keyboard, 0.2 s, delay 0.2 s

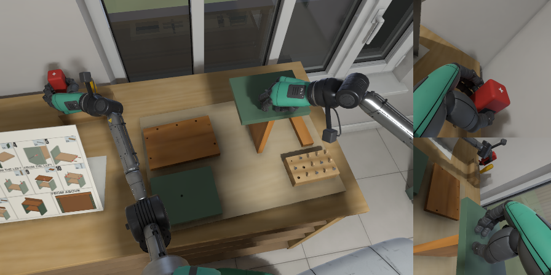R 187 631 462, -10 92 37, -97 -18 17, 15, tips 15 32 124, 23 62 125, 7 63 125, -9 40 66, -21 39 59. L -457 689 592, -48 24 85, 87 -1 49, 39, tips 14 -20 124, 21 -73 125, 4 -75 125, -13 -78 122, -27 -71 109. Base. Camera 880, 1 87 50, 100 -1 0

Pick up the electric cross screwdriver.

R> z4 L> r24 x15
